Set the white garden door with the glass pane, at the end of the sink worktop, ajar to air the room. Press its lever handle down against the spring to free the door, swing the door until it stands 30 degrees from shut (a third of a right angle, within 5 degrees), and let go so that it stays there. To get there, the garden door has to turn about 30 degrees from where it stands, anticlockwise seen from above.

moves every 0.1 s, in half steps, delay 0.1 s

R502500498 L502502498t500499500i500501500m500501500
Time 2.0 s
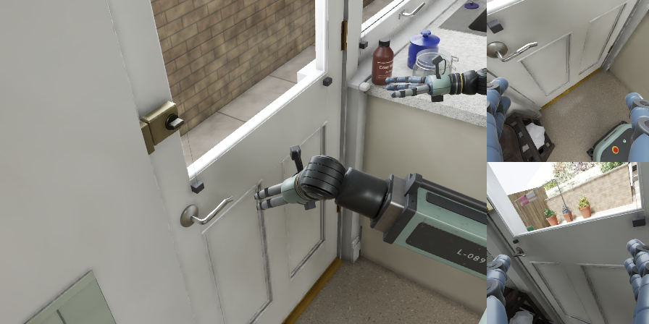C539 R590684549401507515516532593126t500425646i512574647m488574647e657677513 L509679441484573566598503521126t500575645i512426647m488426647e544643391

L500502502498500502500t500488500i500512500m500512500
L496504506494502504500i500512500m500512500
L490510518488506510500t500489500i500511500m500511500
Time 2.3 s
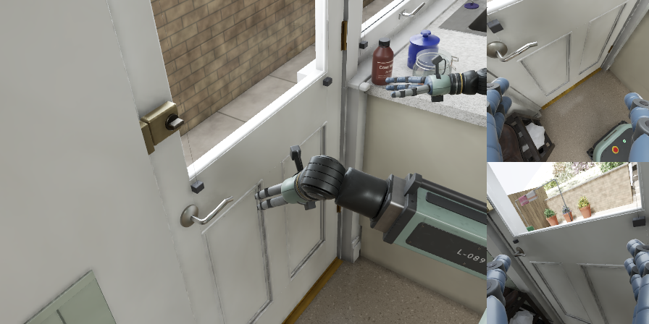C539 R590684549401507515516532593126t500425646i512574647m488574647e657677513 L509680441483574566598504521119t500569646i512433647m488433647e544642392

L482516528480508516500t500493499i500511499m500511499
L476522538474510522500t500494500i500511500m500511500
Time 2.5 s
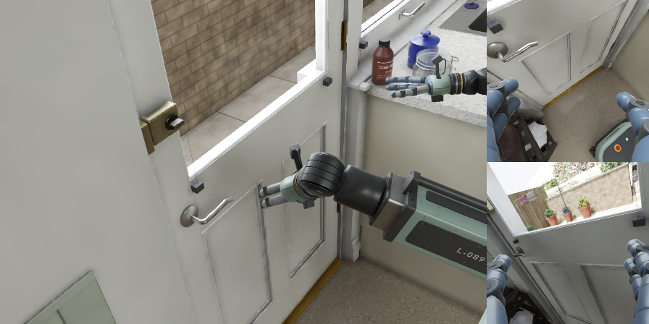C539 R590684549401507515516532593126t500425646i512574647m488574647e657677513 L508680442483575564598506519109t500563646i512438647m488438647e544642393

L474526544470512526500t500494500i500511500m500511500
L474528546468512526500t500494500i500512500m500512500
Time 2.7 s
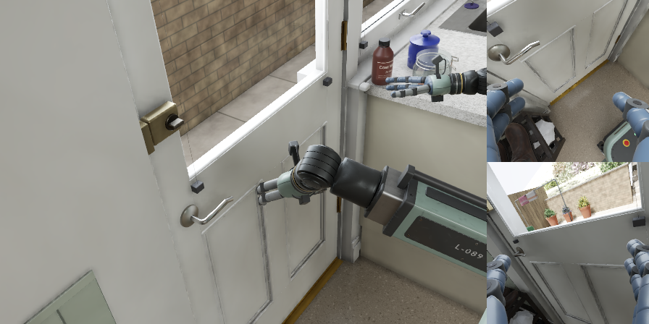C539 R590684549401507515516532593126t500425646i512574647m488574647e657677513 L506682445480578559598513516098t500559646i512445647m488445647e543642398

L474528548468512526500t500493500i500512500m500512500
L472528548468512528500t500492500i500512500m500512500
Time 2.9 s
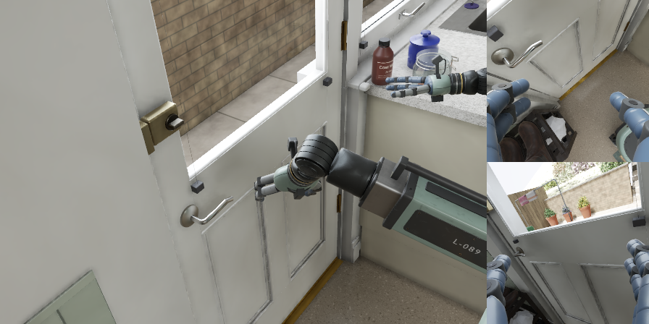C539 R590684549401507515516532593126t500425646i512574647m488574647e657677513 L504684449476582552597522511088t500556646i512451647m488451647e543642404

L472528548468512528500t500491500i500511500m500511500
L472528546468512528500t500491500i500505500m500505500
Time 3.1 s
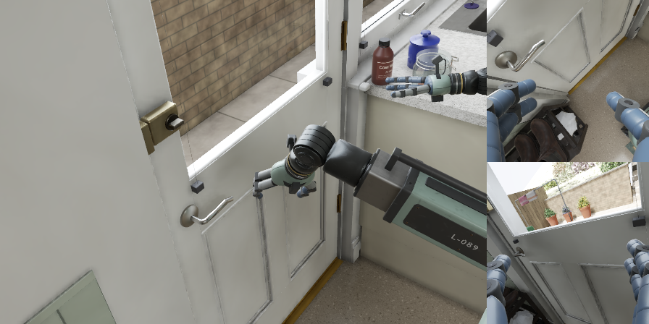C539 R590684549401507515516532593126t500425646i512574647m488574647e657677513 L501687453471584545595530505077t500552646i512458647m488458647e542642411

L474528546468512526500t500491500i500505500m500505500
L474528546468512526500t500491500
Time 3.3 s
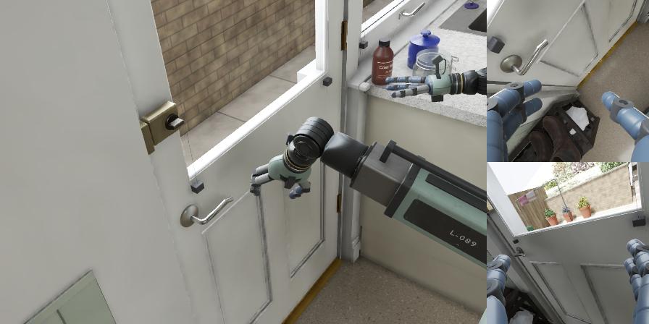C539 R590684549401507515516532593126t500425646i512574647m488574647e657677513 L498690458465586537592539496065t500545646i512464647m488464647e542644421

L474528548468512526500t500499500i500501500m500501500
L472528548468514528500t500493499i500507499m500507499
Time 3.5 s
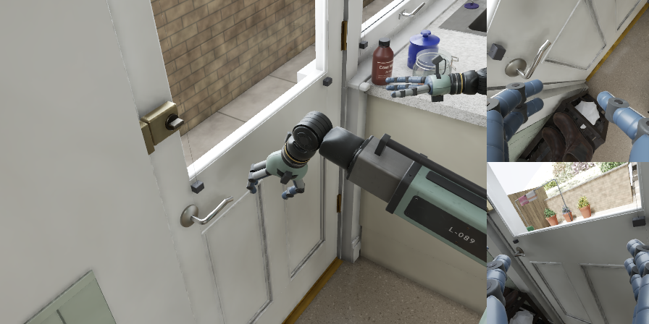C539 R590684549401507515516532593126t500425646i512574647m488574647e657677513 L496692461461586531589544491059t500541646i512465647m488465647e542645425

L472528548468514528500t500495500i500501500m500501500
L474530546468512528500t500491499i500506499m500506499
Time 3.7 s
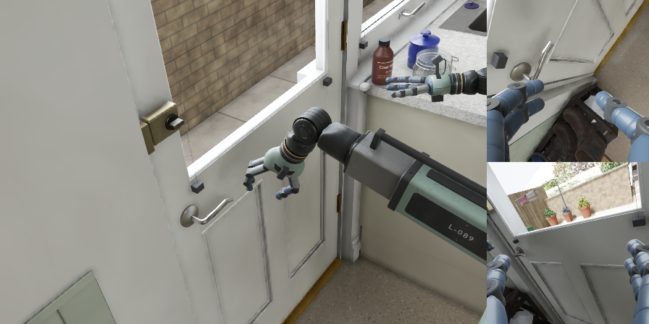C539 R590684549401507515516532593126t500425646i512574647m488574647e657677513 L493694465455586525585549483057t500540646i512466647m488466647e542647432

L474530546468512526500t500498500i500498500m500498500
L474530546468512526500
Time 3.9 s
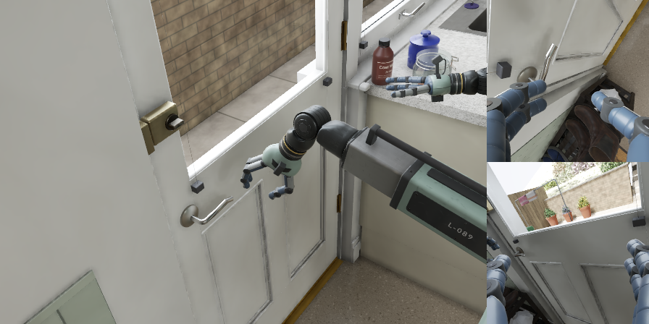C539 R590684549401507515516532593126t500425646i512574647m488574647e657677513 L491696469449584519580554475050t500535645i512468646m488468646e542649439

L472530548468512526500
L474528544470512526500
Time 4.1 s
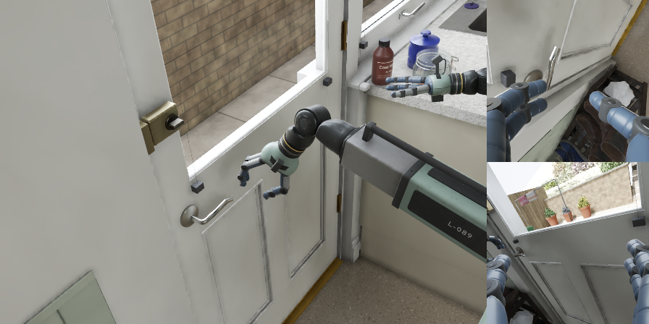C539 R590684549401507515516532593126t500425646i512574647m488574647e657677513 L488699473443581512575557466049t500534645i512468646m488468646e543652445

L478526540472512524500t500501500
L482520532478510520500
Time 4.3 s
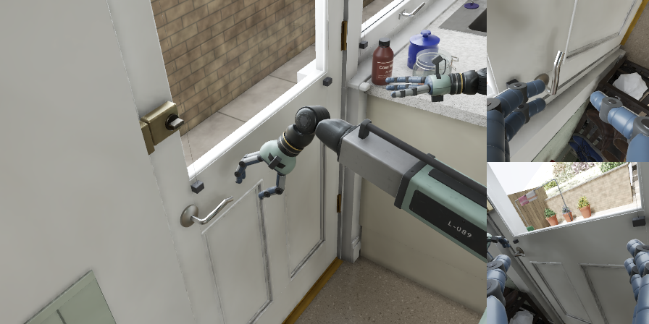C539 R590684549401507515516532593126t500425646i512574647m488574647e657677513 L485701477438578507569559458051t500534645i512467646m488467646e543656452

L488516522484506514500
L492510512
